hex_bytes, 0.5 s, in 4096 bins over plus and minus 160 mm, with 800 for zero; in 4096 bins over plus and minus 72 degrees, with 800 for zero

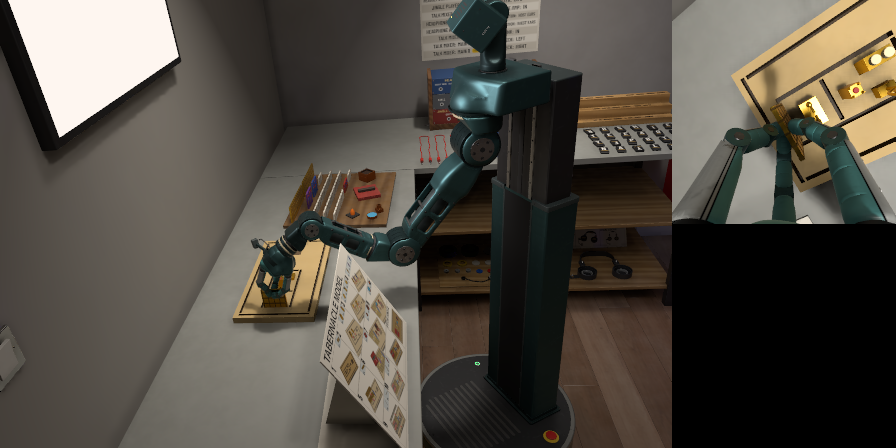R -285 916 1292, -31 94 10, 89 25 39, 3, tips 0 -8 152, 12 7 153, -7 4 152. Base. Camera 992, -6 48 87, 99 11 0

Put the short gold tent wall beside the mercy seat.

7FF803804800800800D7E8006F683A8F488D84F6EA89B858800800800
